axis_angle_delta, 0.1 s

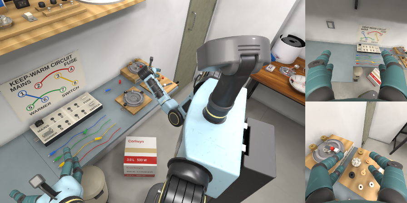R 433 -565 124, 10 -81 -58, -99 -12 0, 58, tips 19 -36 131, 19 38 131, -19 39 131, -19 -39 131. L 384 316 487, 81 -37 -46, -35 -93 12, 112, tips 19 66 131, 19 -66 131, -19 -66 131, -19 66 131. Base. Camera 124 412 976, 18 -64 -75, -93 -36 8

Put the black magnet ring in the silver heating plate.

right position: 1.0 0.2 -1.2; rotation: 0.20 -0.68 0.70 0.1; gripper: 3.9; thumb: 0.0 0.9 0.0; index: 0.0 -1.1 0.0; middle: 0.0 -1.2 0.0; ring: 0.0 1.2 0.0
left position: 0.0 0.0 0.0; rotation: 0.40 -0.91 -0.05 0.1
base: 0.0 0.0 0.0
